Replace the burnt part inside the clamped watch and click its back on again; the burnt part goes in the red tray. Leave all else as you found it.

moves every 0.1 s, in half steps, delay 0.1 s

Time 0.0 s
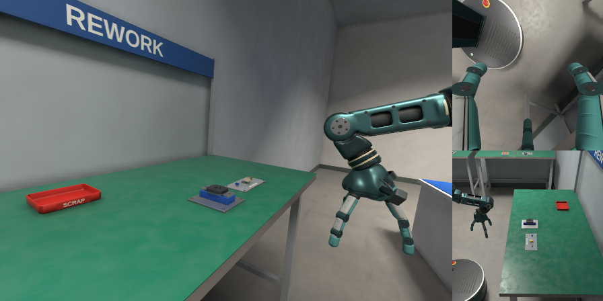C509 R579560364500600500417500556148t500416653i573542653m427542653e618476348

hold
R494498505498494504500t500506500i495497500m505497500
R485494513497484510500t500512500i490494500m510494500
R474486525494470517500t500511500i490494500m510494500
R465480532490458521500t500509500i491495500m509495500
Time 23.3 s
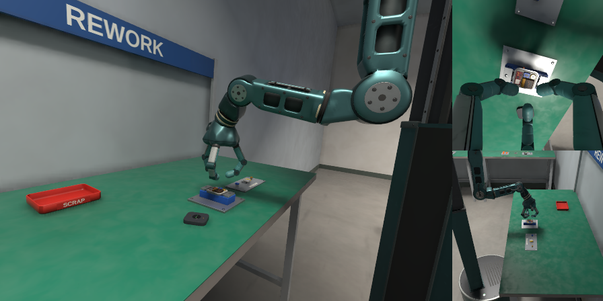C509 R497543394500600500568500426034t500475637i521512637m478513636e570488356

R500510500
hold
hold
hold
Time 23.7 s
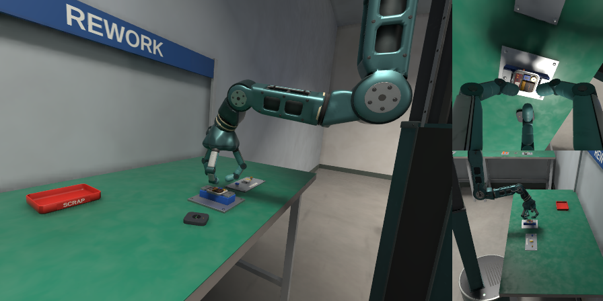C509 R497545394500600500567500426034t500475637i521512637m478513636e570488356

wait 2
R500512500500498500500
R502524500
R502524500
R500520500
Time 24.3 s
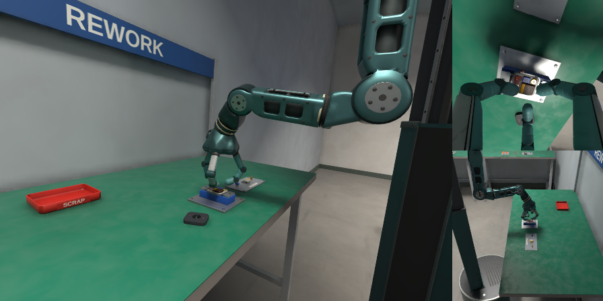C509 R497549394500600500568500427034t500475637i521512637m478513636e570488356

R500518502
R500516500
R500510500
hold
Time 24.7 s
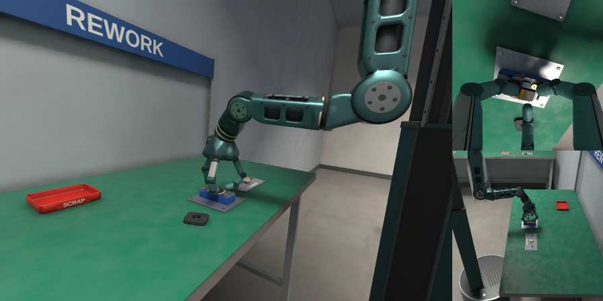C509 R497552394500600500568500427033t500475637i521512636m478513636e570488356

Ri501501501
Rt500503500i498499501m502499500
Rt500505500i496498501m504498500
Rt500505500m504498500
Rt500504500i496498501m504498500
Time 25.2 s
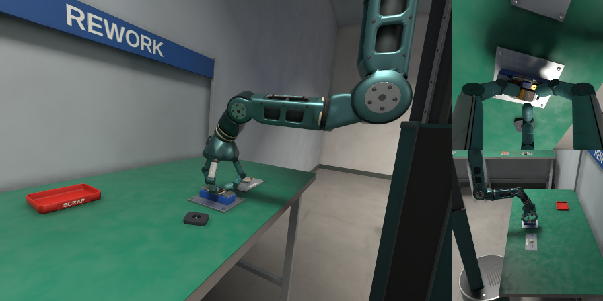C509 R497552394500600500568500427026t500479637i518510636m481511636e570488356

Rt500504500i496498501m504498500
Rt500499500i499499501m504498500
Rt500500498i498499498m502499498
Rt500501498i497498498m504498497
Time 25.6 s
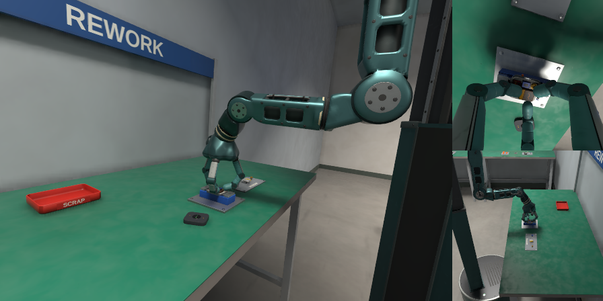C509 R497552394500600500568500427023t500480637i517510636m482510637e570488356

R498502500
R498496500m503498498
R500490500
R500484500
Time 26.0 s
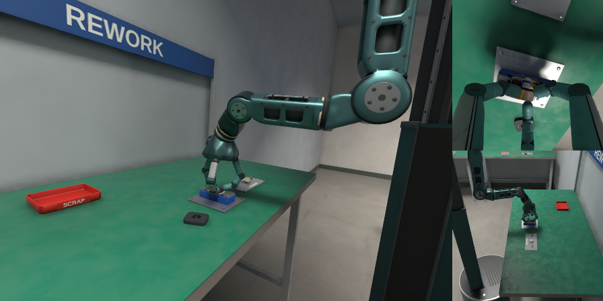C509 R497551394500600500568500427023t500480636i517510636m482510637e570488356

R500480500i497498498
R500476500
R500476500
R500484500
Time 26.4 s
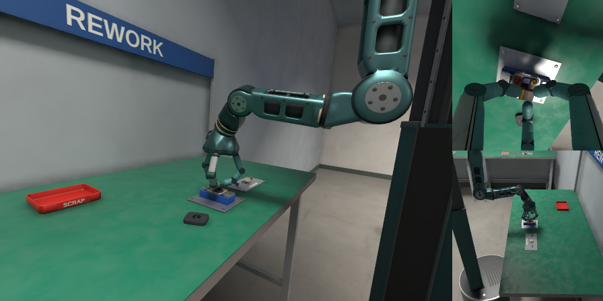C509 R497547394500600500568500427023t500480636i517510636m482510637e570488356

hold
hold
hold
hold
R482490498
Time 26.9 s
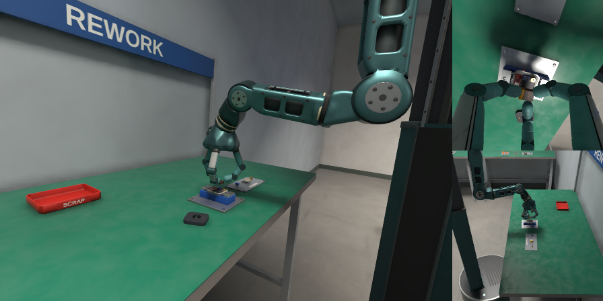C509 R497545394500600500568500427023t500480636i517510636m482510637e570488356

R461478494500498502500
R435468488500496502500
R416464486500494502500
R404460485500494504500
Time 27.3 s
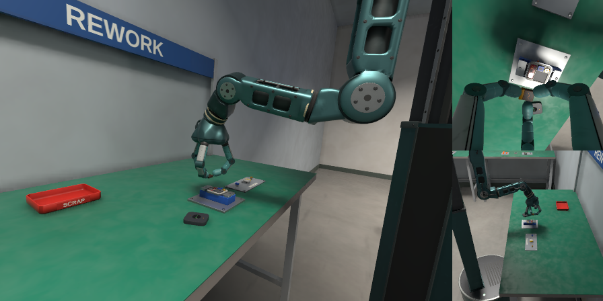C509 R484539392499600500570501429023t500480636i517510636m482510637e560488360

R400456484501492506500
R400454482501490506500
R402456481500490504500
R402456483501492506500
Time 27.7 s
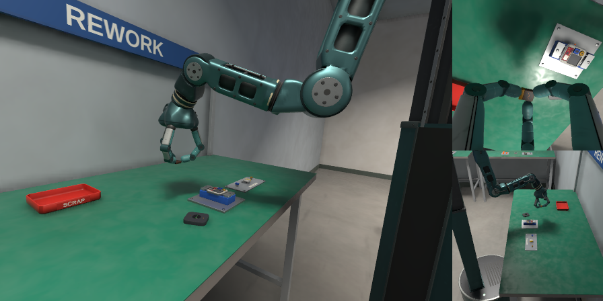C509 R463530388495600501574504433023t500480636i517510636m482510637e542485363

R400456484501490506500
R400456484501490506500
R402456481501490506500
R402456483503490508500
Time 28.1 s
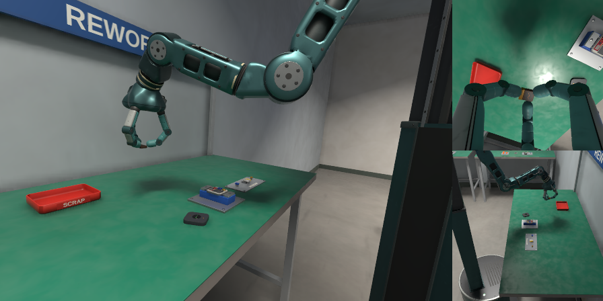C509 R438519384491600501579508439023t500480636i517510636m482510637e524478364

R402456483503490508500
R402456483501492506500i496498497
R402456483501492506500
R402456483503494506500
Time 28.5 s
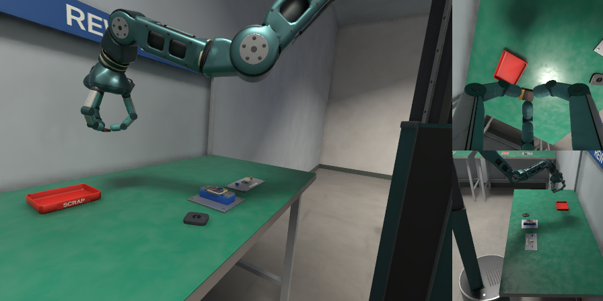C509 R417510381487599502583512445023t500480636i516509636m482510637e506466364

R410460485502494504500
R430468487
R453478491500498502500
R478490496
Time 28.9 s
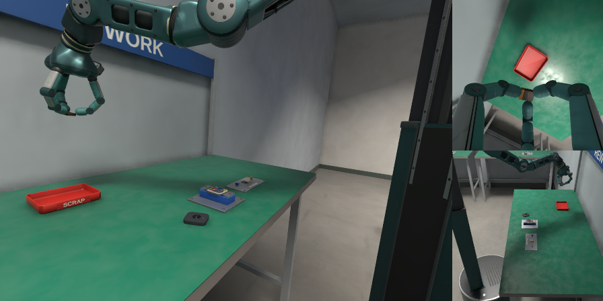C509 R404504378486599502584513447023t500480636i516509636m482510637e493450363

R494496501
hold
hold
hold
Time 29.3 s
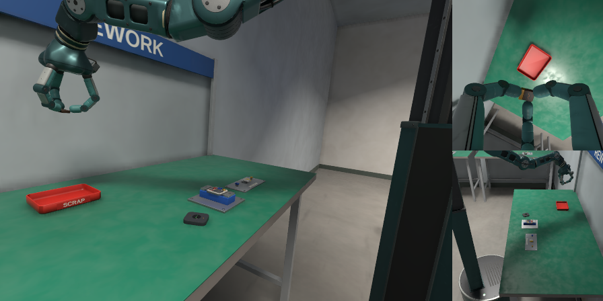C509 R403504378485599502584513447023t500480636i516509636m482510637e492449363

R500506500e502510500
R500516500e502520500
R500530500e502532500
R500538500e502540500
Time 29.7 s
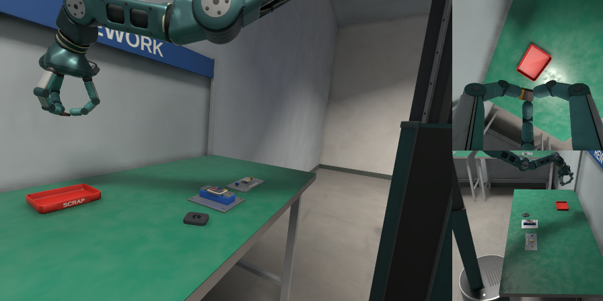C509 R403509378485599502584514447023t500480636i516509636m482510637e492453363

R500548500e502546500
R500556500e502546500
R500556500e500546500
R500550500e500546500
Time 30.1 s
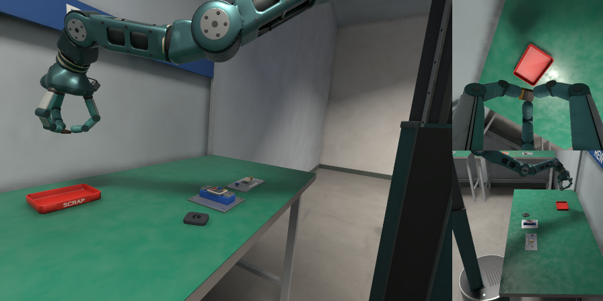C509 R403519378485599502584513447023t500480636i516509636m482510637e492463363

R500544500e500546500
R500542500e502546500
R500546500e500546500
R500546500e502546500
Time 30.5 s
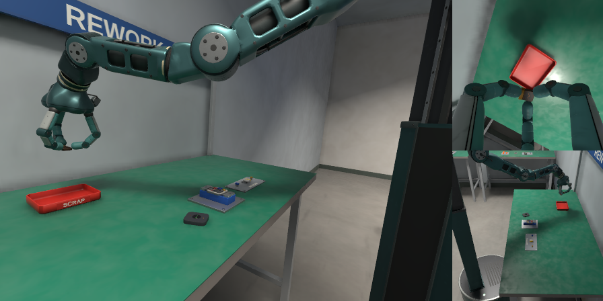C509 R403530378485599502584513447023t500480636i516509636m482510637e492473363

R500546500e502546500
R500546500e500546500
R500544500e500546500
R500542500e500546500
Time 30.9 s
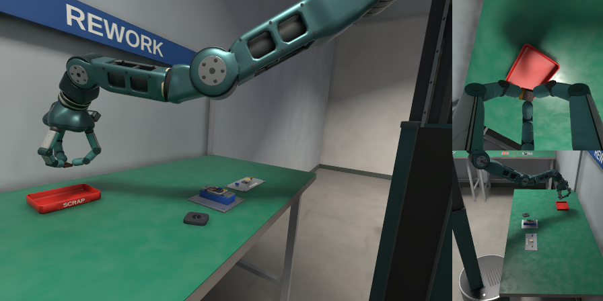C509 R403539378485599502584513447023t500480636i516509636m482510637e492483363

R500542500e502546500
R500542500e502546500
R500536500e500546500
R500524500e500536500
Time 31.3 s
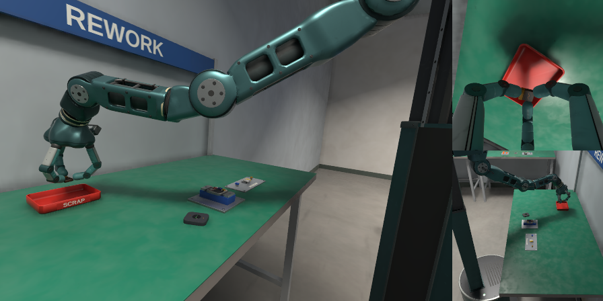C509 R403548378485599502584513447023t500480636i516509636m482510637e492493363

R500510500
hold
hold
hold
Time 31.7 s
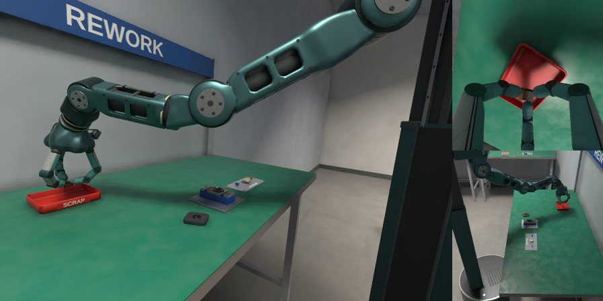C509 R403548378485599502584514447023t500480636i516509636m482510637e492495363

R498516502
R498530502
R498534502
R500534500
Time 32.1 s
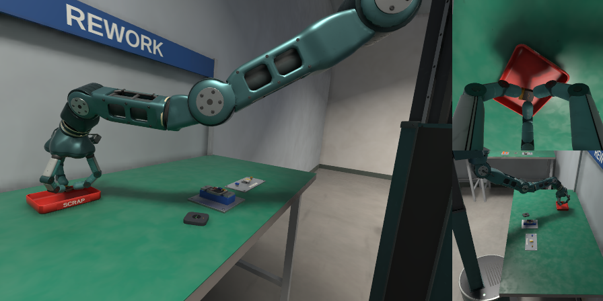C509 R403554379486599502584513447023t500480636i516509636m482510637e492494364

R500530500498500502500
R500522500i497498498m502498498
R500512500500500500500t500501500i499499500m501499500
Rt500499500i501500500m499500500
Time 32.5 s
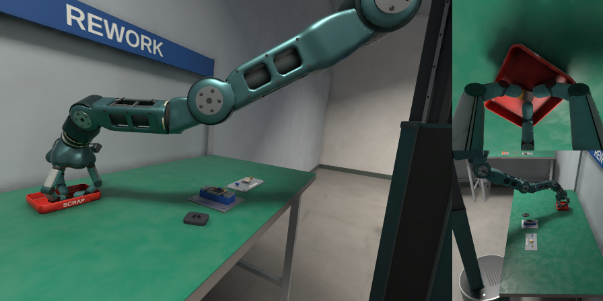C509 R403558379485599502584514447023t500480636i516509636m482510637e491493364

Rt500498500m499501500
Rt500497500i502501500m498501500
Rt500497500i504502500m497501500
hold
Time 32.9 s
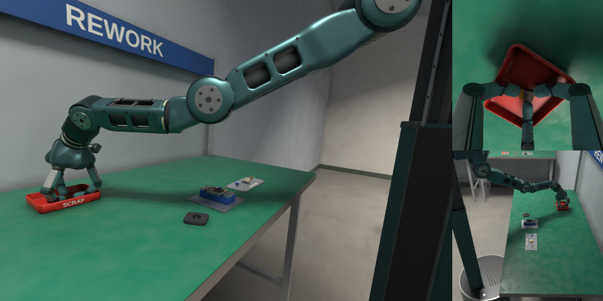C509 R403558379485599502584514447028t500477636i518511636m480511637e491493364

hold
hold
hold
R500496500
R500482500e502484500
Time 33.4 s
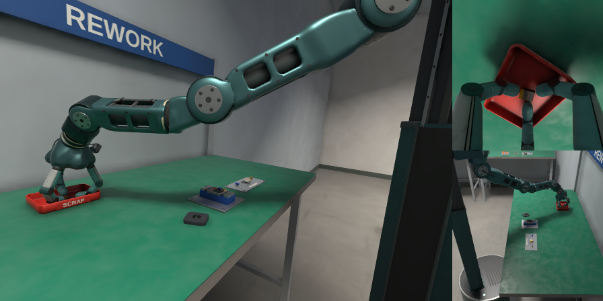C509 R403558379485599502584514447031t500476636i520512636m479512637e491493364

R502466500e502468500
R500454500e502458500
R502454500e502462500
R500458500e500460500
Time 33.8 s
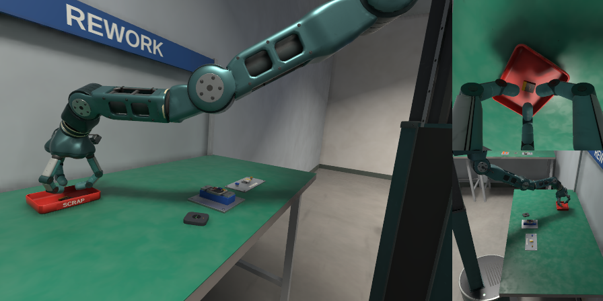C509 R403548379485599502584514447031t500476636i520512636m479512637e491486364

R500474500e498460500
hold
hold
hold
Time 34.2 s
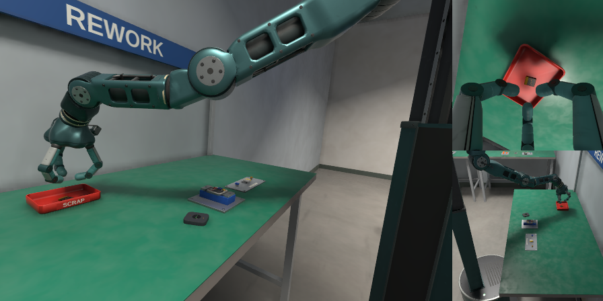C509 R403546379485599502584514447031t500476636i520512636m479512637e491481364

hold
hold
R517500510500504500500t500499500i501501500m499501499
R538500520498510500500
R564500534496516498500t500499500m499501500
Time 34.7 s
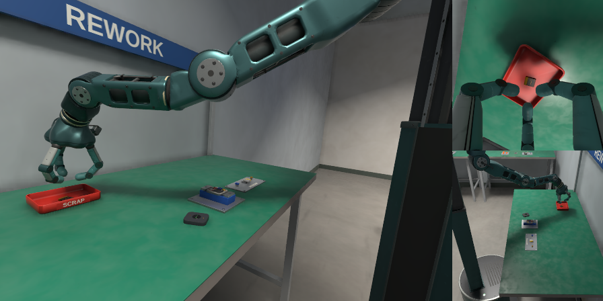C509 R407546381485599502582513444033t500475636i521512636m479512636e495487364

R582500542496524498500
R593502547496530496500
R595500549496534496500
R595500551496540496500
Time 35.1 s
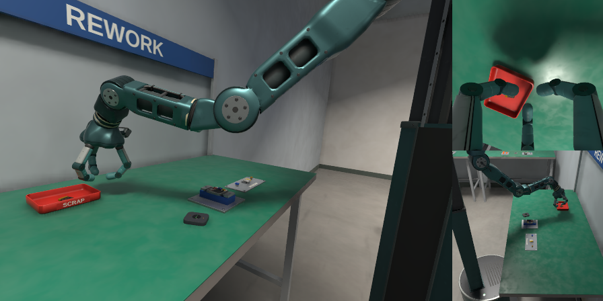C509 R423546389486599501571511430034t500475636i522512636m478513636e510501367

R595502551496542496500
R595500551493544495500
R595500551493546495500
R594500553495550494500
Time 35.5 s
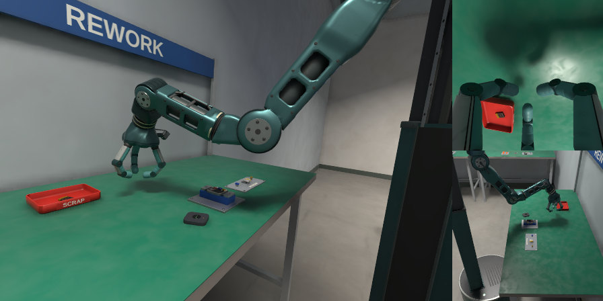C509 R446546401489599501542505410034t500475636i522512636m478513636e521509369

R593502551495550494500
R593502551495550494500
R596500553495550494500
R596500553497550494500
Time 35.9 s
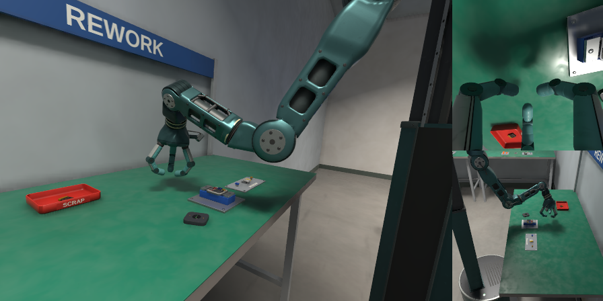C509 R464546410492600500511501401034t500475636i522512636m478513636e530513372

R595502551497550494500
R593502551497548494500
R593500551497548494500
R595500551497546494500
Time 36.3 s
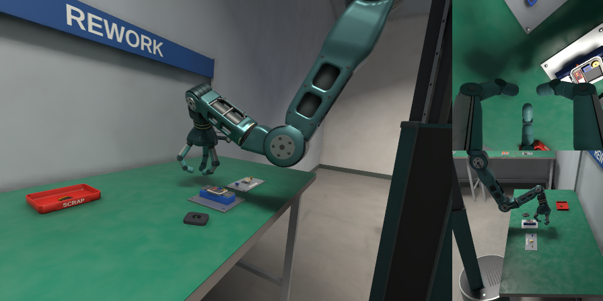C509 R485547421495600500475499403034t500475636i522512636m478513636e537515375

R595500551499542494500
R595500551500538496500
R595502549500534496500
R593502547500530496500
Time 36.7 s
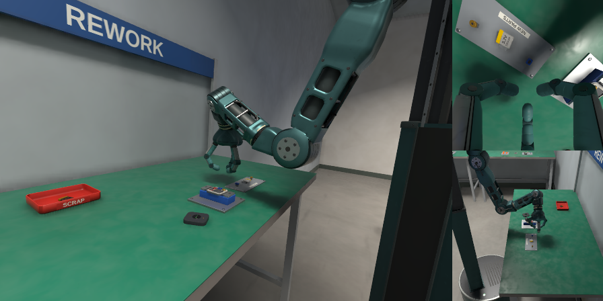C509 R505547432497600500447498415034t500475636i522512636m478513636e543516378

R585504544500526496500
R557516531500516496500
R528526515500508498500
R509520505
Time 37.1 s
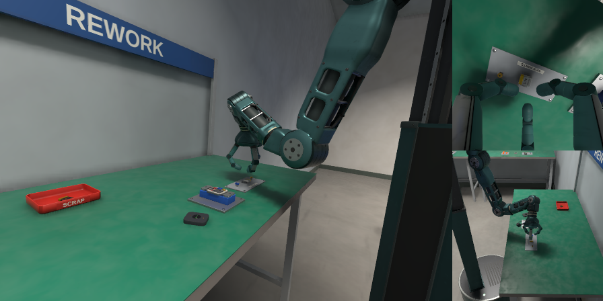C509 R521549440499600499434499425034t500475636i522512636m478513636e547517379

hold
hold
hold
hold
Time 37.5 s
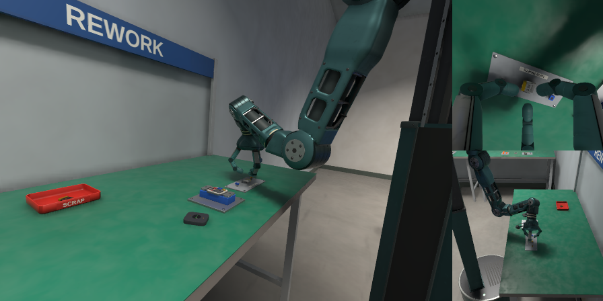C509 R521551440499600499434499425034t500475636i522512636m478513636e548517379

R500510498502500498500
R499520494
R499522494
R500518498
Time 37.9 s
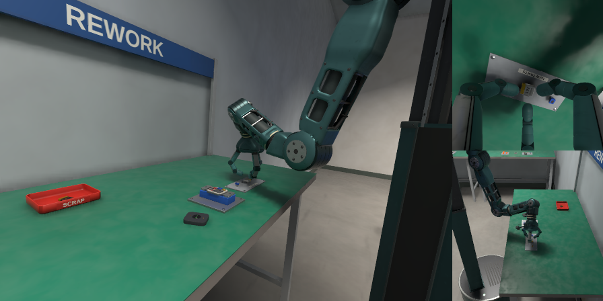C509 R521554439500600500434501425034t500475636i522512636m478513636e548517377

R500516500
R500516500
hold
hold
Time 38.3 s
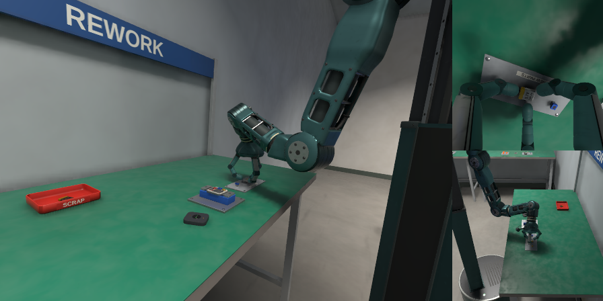C509 R521557439500600500434500425034t500475636i522512636m478513636e549518377

hold
Rt500505500i496498500m504498500
hold
Rt500505500i496498500m504498500
Rt500503500i496498500m504497500
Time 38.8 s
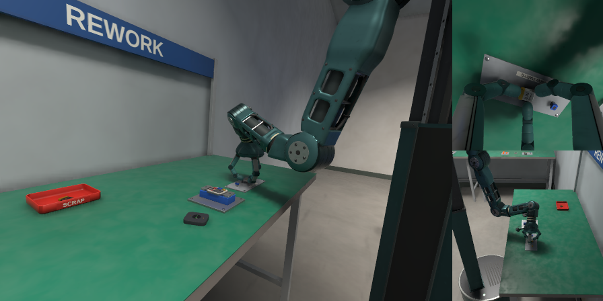C509 R521557439500600500434500425025t500480636i518510636m481511636e549518377

Rt500503500i496498500m504498500
Rt500499500i499500500m501500500
Rt500501498i497498497m503498497
Ri497498497
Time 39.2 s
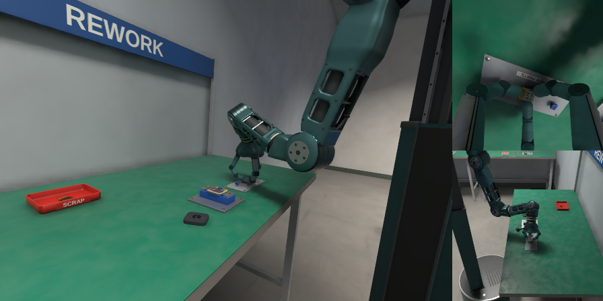C509 R521557439500600500434500425023t500480636i517510636m483510637e549518377

R500498500t500501499i497499498
R500494500m503498498
R500488500
R500482500
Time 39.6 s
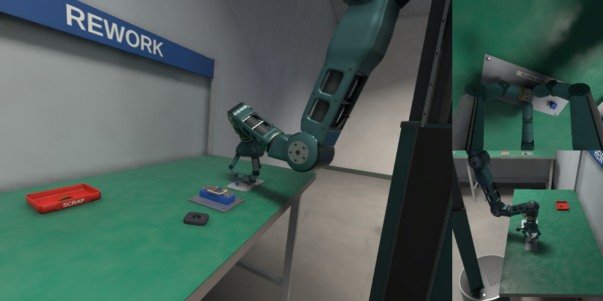C509 R521555439500600500434500425023t500480636i517510636m483510636e549517377

R500476500
R500474500
R500480500
R500490500
